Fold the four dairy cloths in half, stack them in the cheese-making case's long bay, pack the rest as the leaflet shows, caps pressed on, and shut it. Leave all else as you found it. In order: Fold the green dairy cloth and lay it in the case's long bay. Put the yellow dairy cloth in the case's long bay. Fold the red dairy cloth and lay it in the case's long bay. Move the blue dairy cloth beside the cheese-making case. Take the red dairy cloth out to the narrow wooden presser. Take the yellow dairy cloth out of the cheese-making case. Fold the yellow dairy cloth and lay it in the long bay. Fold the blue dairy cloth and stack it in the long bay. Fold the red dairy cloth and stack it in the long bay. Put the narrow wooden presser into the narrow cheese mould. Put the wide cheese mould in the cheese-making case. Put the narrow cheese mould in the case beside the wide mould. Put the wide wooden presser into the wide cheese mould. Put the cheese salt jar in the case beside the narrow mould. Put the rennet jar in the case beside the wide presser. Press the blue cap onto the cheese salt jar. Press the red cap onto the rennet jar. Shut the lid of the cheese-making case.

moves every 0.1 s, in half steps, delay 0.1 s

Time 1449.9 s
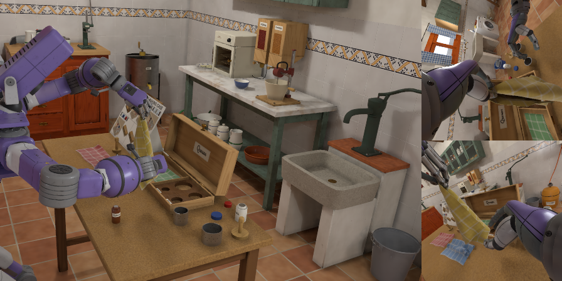C520 R455659606452555568577490563035t515522624i521572625m504572625r488572621e414627499 L446622639532582548417500556000t515460625i521451625m506453625r487453622e371606687

R499504519504500507500 L497500509500516500500
R501504518504502507500 L498500509500516500500
R499504519504502507500 L498500509500518500500
R499502519504500507500 L497500509500518500500
R499502519504500505500 L497500509500516500500
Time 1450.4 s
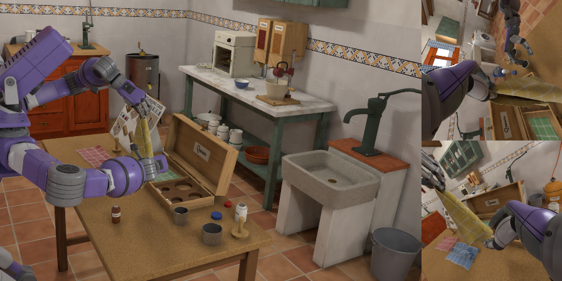C520 R455659611449549571578493562035t515522624i521572625m504572625r488572621e417628502 L446622642539582542426500568000t515460625i521451625m506453625r487453622e368609691

R500502521504500507500 L498500509500516500500
R499504519504500507500 L499500511500516500500
R499504519504500507500 L497500509500518500500
R499504519504500507500 L497500511500518500500
R499504519504502507500 L499500511500516500500
